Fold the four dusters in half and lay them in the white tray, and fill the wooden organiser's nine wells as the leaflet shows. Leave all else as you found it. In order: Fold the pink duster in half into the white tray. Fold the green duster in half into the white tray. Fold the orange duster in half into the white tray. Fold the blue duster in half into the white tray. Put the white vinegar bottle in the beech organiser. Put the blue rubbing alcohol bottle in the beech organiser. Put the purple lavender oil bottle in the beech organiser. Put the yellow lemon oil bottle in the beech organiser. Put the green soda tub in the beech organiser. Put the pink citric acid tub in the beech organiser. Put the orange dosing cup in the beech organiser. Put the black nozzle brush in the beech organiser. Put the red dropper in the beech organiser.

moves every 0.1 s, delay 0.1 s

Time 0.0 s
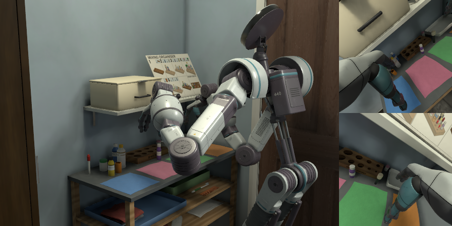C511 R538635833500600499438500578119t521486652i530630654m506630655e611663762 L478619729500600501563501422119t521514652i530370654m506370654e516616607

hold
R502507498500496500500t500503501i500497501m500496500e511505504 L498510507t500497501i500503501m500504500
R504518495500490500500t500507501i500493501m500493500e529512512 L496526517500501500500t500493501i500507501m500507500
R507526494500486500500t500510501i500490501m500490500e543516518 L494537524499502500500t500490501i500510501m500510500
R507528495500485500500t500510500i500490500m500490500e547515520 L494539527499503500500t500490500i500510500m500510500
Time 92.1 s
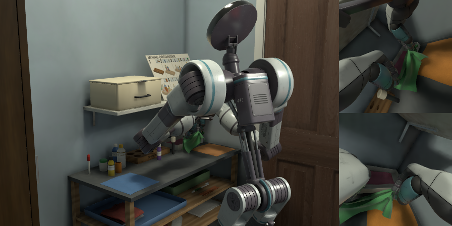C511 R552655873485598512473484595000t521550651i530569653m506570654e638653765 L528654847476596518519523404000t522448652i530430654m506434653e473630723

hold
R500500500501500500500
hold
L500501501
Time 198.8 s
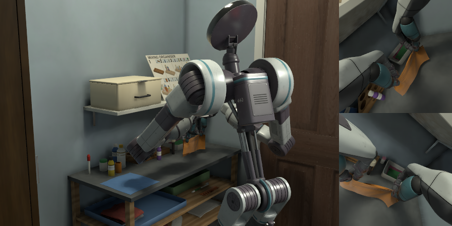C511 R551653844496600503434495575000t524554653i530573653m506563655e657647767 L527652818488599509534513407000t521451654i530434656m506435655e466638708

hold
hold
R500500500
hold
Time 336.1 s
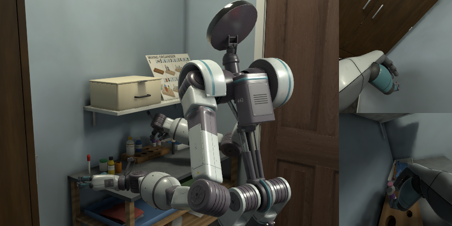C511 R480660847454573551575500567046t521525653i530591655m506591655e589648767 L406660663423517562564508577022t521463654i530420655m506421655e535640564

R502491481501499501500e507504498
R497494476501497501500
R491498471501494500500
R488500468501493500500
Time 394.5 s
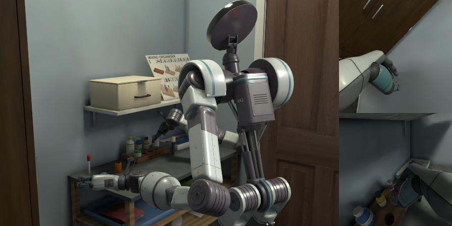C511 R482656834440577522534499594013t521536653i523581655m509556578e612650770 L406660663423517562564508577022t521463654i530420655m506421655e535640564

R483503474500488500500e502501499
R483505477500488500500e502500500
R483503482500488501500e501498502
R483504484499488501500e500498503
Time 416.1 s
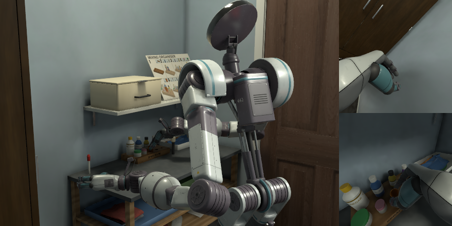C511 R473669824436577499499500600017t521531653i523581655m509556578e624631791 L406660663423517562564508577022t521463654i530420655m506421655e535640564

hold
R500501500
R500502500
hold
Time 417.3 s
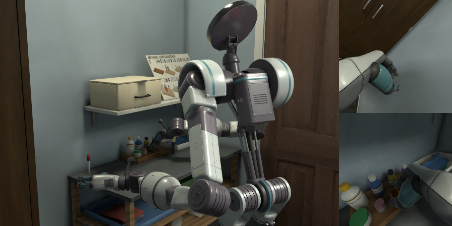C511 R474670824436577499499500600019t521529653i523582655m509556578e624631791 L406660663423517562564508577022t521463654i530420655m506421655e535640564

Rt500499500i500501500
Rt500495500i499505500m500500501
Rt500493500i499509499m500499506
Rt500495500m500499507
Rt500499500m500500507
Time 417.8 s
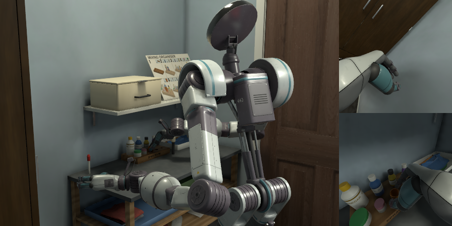C511 R473670824436577499499500600028t521524653i522589655m509555582e624631791 L406660663423517562564508577022t521463654i530420655m506421655e535640564

Rt500501500i500501500m500500507
Rt500502500m500500507
Rt500501500
hold
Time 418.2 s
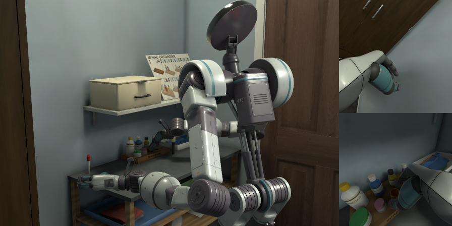C511 R473670824436577499499500600028t521524653i522592654m509555591e624631791 L406660663423517562564508577022t521463654i530420655m506421655e535640564

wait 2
R502496500m499500501
R503493500
R503491500
R503491500
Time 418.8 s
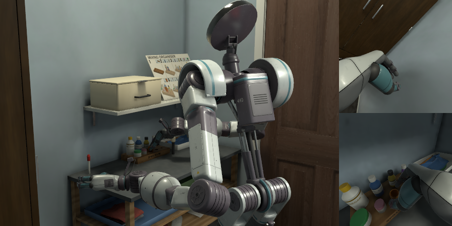C511 R474669824436577499499500600028t521524653i522592654m508555593e624630791 L406660663423517562564508577022t521463654i530420655m506421655e535640564

R505490500
R506490500
R508491500e508493504
R507491500
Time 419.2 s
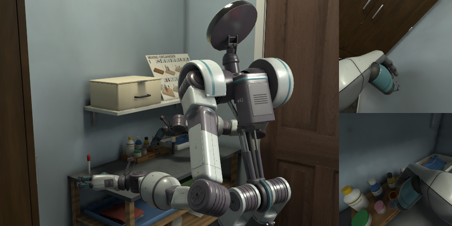C511 R476665824436577499499500600028t521524653i522592654m508555593e626629792 L406660663423517562564508577022t521463654i530420655m506421655e535640564

R505494500
hold
R500500500
hold
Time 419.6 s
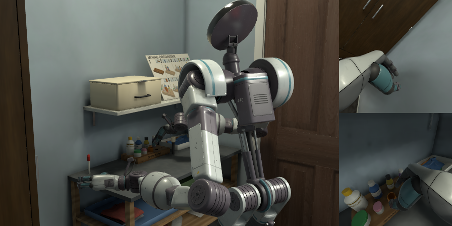C511 R478662824436577499499500600028t521524653i522592654m508555593e628628793 L406660663423517562564508577022t521463654i530420655m506421655e535640564

hold
Re499513491
Re497526480
Re495532473
Re494530472
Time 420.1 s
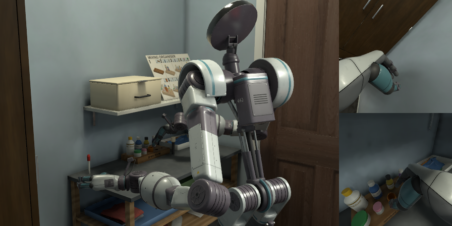C511 R478663824436577499499501600028t521524653i522592654m508555593e628633789 L406660663423517562564508577022t521463654i530420655m506421655e535640564

Re492530470
Re490530469
Re488528468
Re486527466
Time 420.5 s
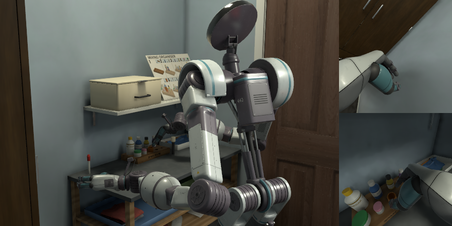C511 R478662824436577499498501600028t521524653i522592654m508555593e624645777 L406660663423517562564508577022t521463654i530420655m506421655e535640564

Re484525465
Re483524465
R500501500501500500500e483521467
Re488513478
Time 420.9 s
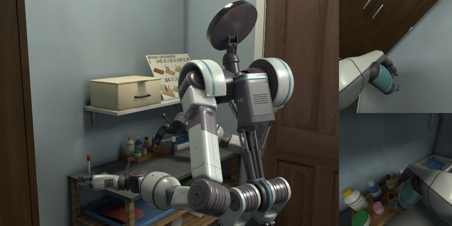C511 R478662824436577499498500600028t521524653i522592654m508555593e618655763 L406660663423517562564508577022t521463654i530420655m506421655e535640564

hold
hold
hold
R508500496500505502500t500503500i500498500
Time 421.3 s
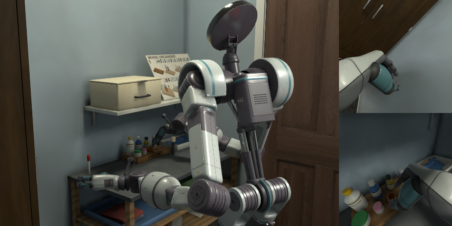C511 R478662824436577499498500600028t521524653i522592654m508555593e615659758 L406660663423517562564508577022t521463654i530420655m506421655e535640564

R517499491500510503500t500504500i500496500
R521498489500512503500t500501500i499500500
R521497490501512503500t500504500i500496500m500500499
R520499490501512503500t500501500i500499500m500499500e506511477
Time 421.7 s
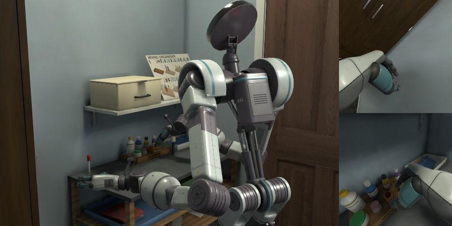C511 R484662822434574506509500600025t521527653i522589654m508555593e617662751 L406660663423517562564508577022t521463654i530420655m506421655e535640564

R520500490500512503500e510507485
R522500493501514503500t500505499i500496499m500500499e514503493
R524501496501515503500t500501500i500499500m500501500e512504489
R526503497501515503500t500503500i500497500m500500499e506507480
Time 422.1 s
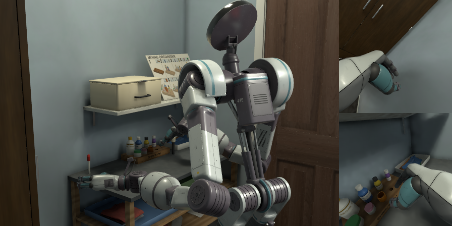C511 R494661818433571522530500595019t522531653i522587654m508554592e623666743 L405660663423517562564508577022t521463654i530420655m506421655e535640564

R526503497501515503500t500498501i500501501m500500501e504508477
R525503496501516503500t500498500e506505486
R524503498501515502500e509501497
R521504505501513501500e506500500
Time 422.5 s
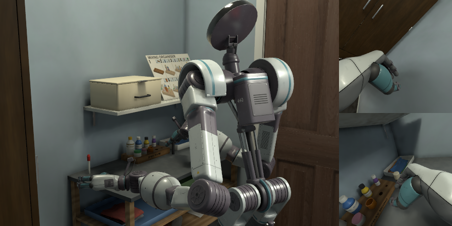C511 R504662818435568535547500588020t521530653i522587655m508554592e625668736 L406660663423517562564508577022t521463654i530420655m506421655e535640564

R517503511501511501500e501500498
R514504514501510501500e498501497
R514504514501509501500
R514504514501509501500
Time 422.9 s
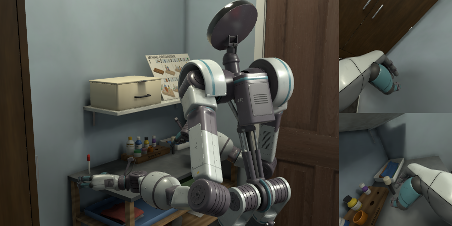C511 R512663822440566546561500579022t521529653i523588655m508554593e627668736 L406660663423517562564508577022t521463654i530420655m506421655e535640564

R514502513501508501500
R509502508501505500500
hold
hold
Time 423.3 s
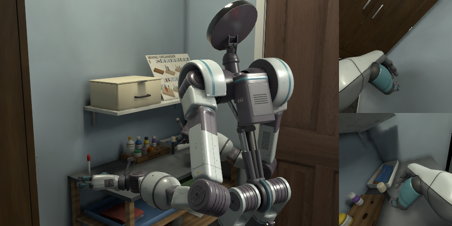C511 R517664827445564553569500572022t521529653i523588655m508554593e626669734 L406660663423517562564508577022t521463654i530420655m506421655e535640564

hold
R496501505
R492502510e493498508
R490502513e492497512
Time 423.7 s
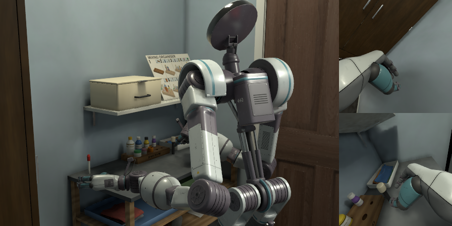C511 R517665828445564553569500572022t521529653i523588655m508554593e625669735 L406660663423517562564508577022t521463654i530420655m506421655e535640564

R491503513e496494517
R491503512e497494517
R491502512e498492520
R491503511e496494516
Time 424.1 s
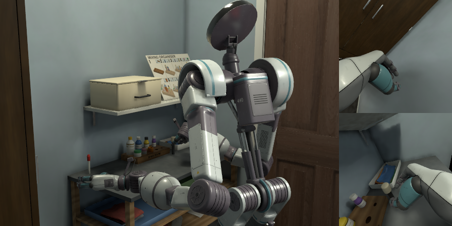C511 R512666833445564553570500572022t521529653i523588655m508554593e622667741 L405660663423517562564508577022t521463654i530420655m506421655e535640564

R492502512e494495511
R495503507e495498504
Re498499502
R500500499
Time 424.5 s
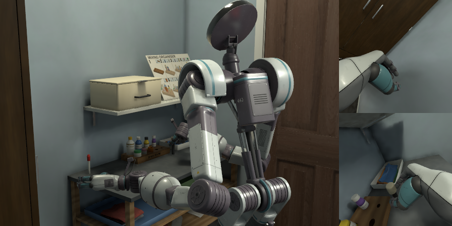C511 R509667838445564553570500572022t521529653i523588655m508554593e620665746 L405660663423517562564508577022t521463654i530420655m506421655e535640564

hold
hold
hold
R499500500t500503500i500495500
R498500501t500505500i500494500
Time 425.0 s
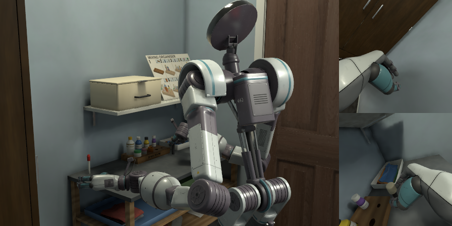C511 R509667837445564553569500572021t521529653i523588655m508554593e621665746 L406660663423517562564508577022t521463654i530420655m506421655e535640564

Ri501493500
R499500500t500504500i501493500
Rt500503500i501494500
Rt500503500i501494500
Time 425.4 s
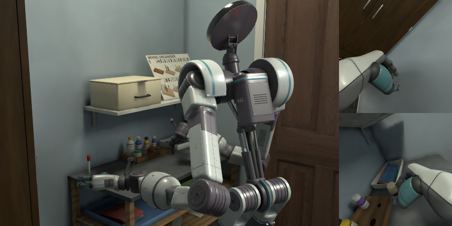C511 R509667838445564553569500572012t522534653i524579655m508554593e620665746 L406660663423517562564508577022t521463654i530420655m506421655e535640564

Rt500503500i501494500
Rt500504500i501494500
Rt499504500i500494500
Rt500501500i500497499
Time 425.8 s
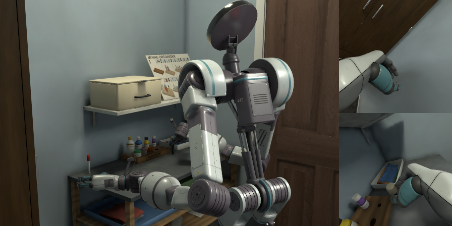C511 R509667837445564553569500572006t522537653i525573656m508554593e620665746 L406660663423517562564508577022t521463654i530420655m506421655e535640564

R500500500t501505498i501493497m500500498
R500499500t501509497i502491496m500499496
R500496500t501511497i501491497
R500495500i501491497m500500496
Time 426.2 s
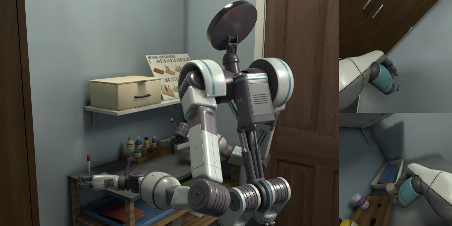C511 R509666837445564553569500572004t521538653i525571655m508554590e620665746 L406660663423517562564508577022t521463654i530420655m506421655e535640564

R500495500m501500496
R500493500m501500496
R499490500m500500496
R499488500
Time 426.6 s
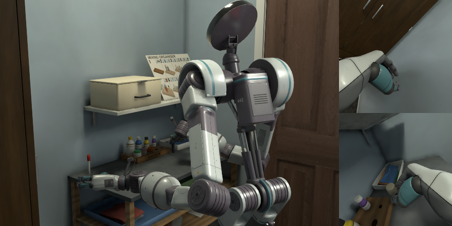C511 R509664837445564553569500572004t521538653i524571655m509554585e619665746 L406660663423517562564508577022t521463654i530420655m506421655e535640564

R498488500m500500496e496498505
R494489499e494497507
R489490498e494493514
R487490498m500501498e495490520
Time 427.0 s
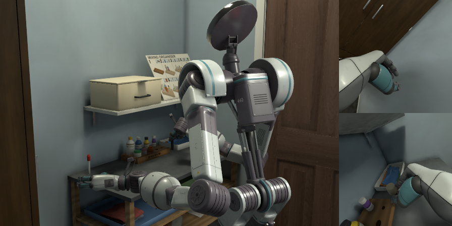C511 R507659837445564553569500572004t521538653i524571655m509554581e617664748 L406660663423517562564508577022t521463654i530420655m506421655e535640564

R486491499e492491516
R482495497e484496507
R476497496e478497502
R473500495e476498500
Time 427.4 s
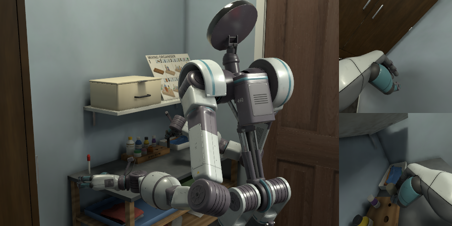C511 R500656836445564553569500572005t521538653i524571655m509555579e613661754 L406660663423517562564508577022t521463654i530420655m506421655e535640564

R475499496e477497500
R485501497
R495500499
hold
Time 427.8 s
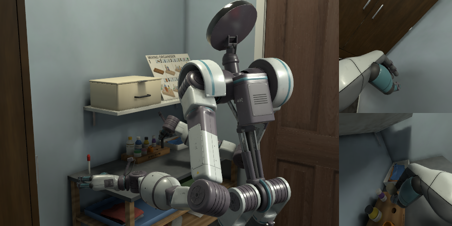C511 R491656835445565553570500572005t521538653i524571655m509555579e604660754 L405660663423517562564508577022t521463654i530420655m506421655e535640564

hold
R498500500500494501500
R495500500500489500500
R495500501500486500500
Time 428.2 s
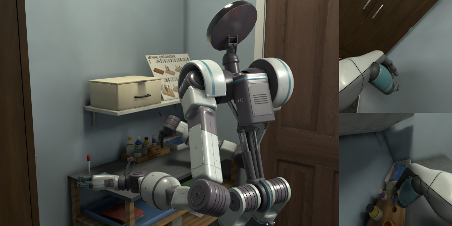C511 R491656835442564550566500575005t521538653i524571655m509555579e606660754 L405660663423517562564508577022t521463654i530420655m506421655e535640564

R494500501500486500500e521495512
R494501501500486501500
R494500500500486501500
R495500500500485500500
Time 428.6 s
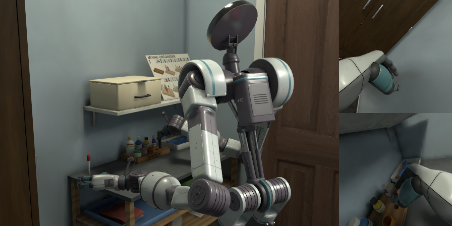C511 R487656834432564536547500588005t521538653i524571655m509555579e615658759 L406660663423517562564508577022t521463654i530420655m506421655e535640564

R495499501500485500500
R494500502500486500500e518491515
R494500501500486500500e517490516
R494500501500486500500e517489516
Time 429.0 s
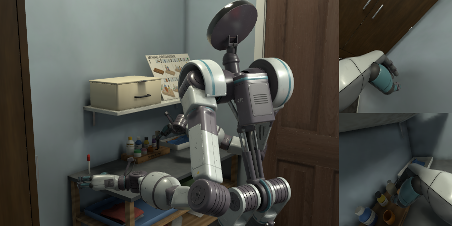C511 R485656834427564524531499595005t521538653i524571655m509555579e620655763 L406660663423517562564508577022t521463654i530420655m506421655e535640564

R494500501499486501500
R496499501500491501500
hold
hold
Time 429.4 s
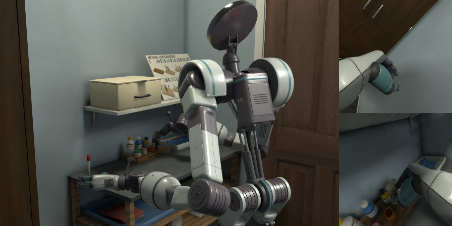C511 R482656833424564513516499599005t521538653i524571655m509555579e626652769 L406660663423517562564508577022t521463654i530420655m506421655e535640564

hold
R501501501499500500500
R501502503496500500500
R501502504494500500500
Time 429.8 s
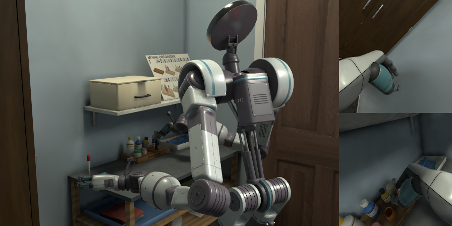C511 R483656834424564512516501599005t521538653i524571655m509555579e626652769 L406660663423517562564508577022t521463654i530420655m506421655e535640564

R501502502
R501502501498500500500
R500501500
R500500500
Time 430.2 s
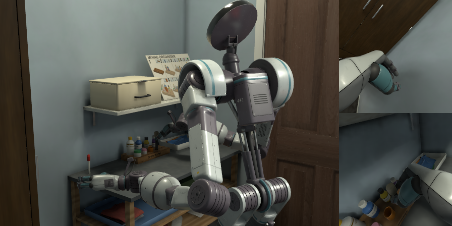C511 R483658834424565508516506599005t521538653i524571655m509555579e626651770 L406660663423517562564508577022t521463654i530420655m506421655e535640564

R500502500
hold
R500502500
hold
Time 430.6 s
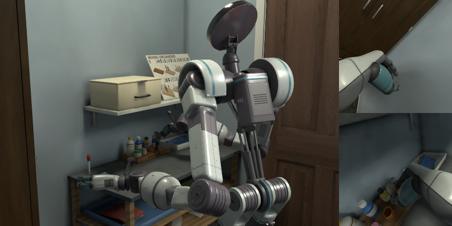C511 R483658834424565508516506599005t521538653i524571655m509555579e626651769 L406660663423517562564508577022t521463654i530420655m506421655e535640564

R500502500
R500502500
R500503500
R500503500
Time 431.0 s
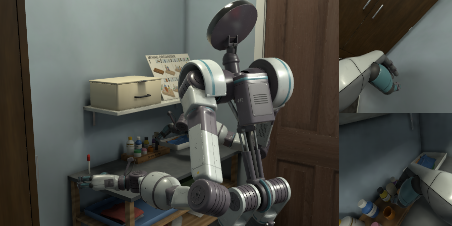C511 R483659834424564508516506599005t521538653i524571655m509555579e626651769 L406660663423517562564508577022t521463654i530420655m506421655e535640564

R500500500
hold
hold
hold
Rt502510498m500501499
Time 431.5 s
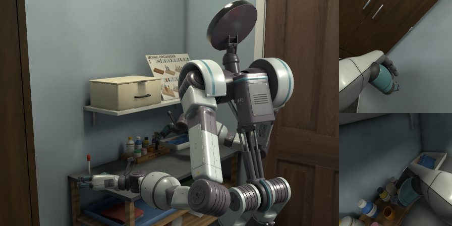C511 R483658834424565508516506599005t521538653i524571655m509555579e626651769 L406660663423517562564508577022t521463654i530420655m506421655e535640564

hold
hold
R500499500
hold
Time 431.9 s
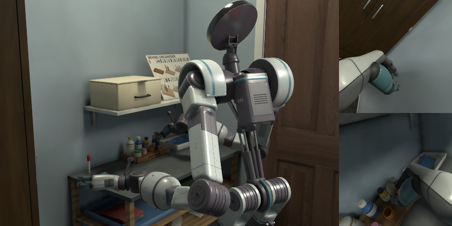C511 R483658834424565508516506599005t521538653i524571655m509556578e626651769 L406660663423517562564508577022t521463654i530420655m506421655e535640564

R499499502
hold
R499500501
R500502500
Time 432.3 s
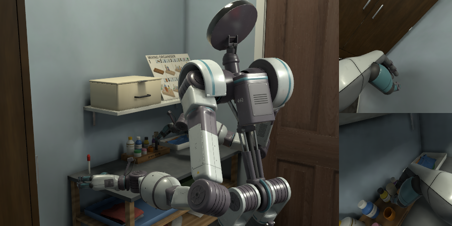C511 R483658835424565508516506599005t521538653i524571655m509556578e625651769 L406660663423517562564508577022t521463654i530420655m506421655e535640564

hold
R501502500
hold
R500502500
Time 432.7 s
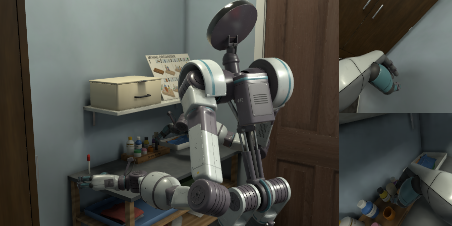C511 R483659835424565508516506599005t521538653i524571655m509556578e626651769 L406660663423517562564508577022t521463654i530420655m506421655e535640564

R500502500
R500503500
R500503500
R500504500
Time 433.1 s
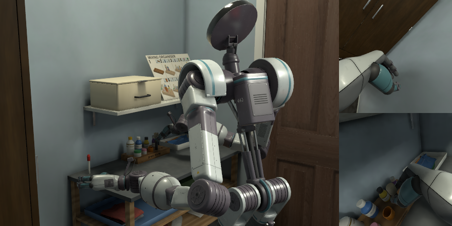C511 R483660835424565508516506599005t521538653i524571655m509556578e626652769 L406660663423517562564508577022t521463654i530420655m506421655e535640564

R500504500
R500505500
R500504500
R500504500
